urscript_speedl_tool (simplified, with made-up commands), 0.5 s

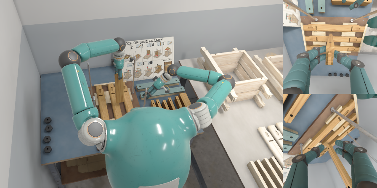R 110 1161 987, -60 79 -16, -31 -41 -86, 27, tips 0 -23 145, 12 22 147, -12 22 147. L -63 1034 1013, 0 100 1, 22 1 -97, 13, tips 0 15 145, 12 -15 147, -12 -15 146. Base. Camera 1360, 5 76 65, 100 -7 0

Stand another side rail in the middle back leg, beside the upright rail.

right: speedl(in_tool([0.174, -0.035, 0.020, 0.88, 0.45, 1.20]), a=5)
right: rq_move(200)
right: set_thumb([0.000, 0.000, 0.000])
right: set_index([0.000, 0.000, 0.000])
right: set_middle([0.000, 0.000, 0.000])
left: speedl(in_tool([-0.145, -0.134, 0.019, 0.01, -0.01, -0.03]), a=5)
left: rq_move(255)
left: set_thumb([0.000, 0.000, 0.000])
left: set_index([0.000, 0.000, 0.000])
left: set_middle([0.000, 0.000, 0.000])
set_base([0.000, 0.000, 0.000])
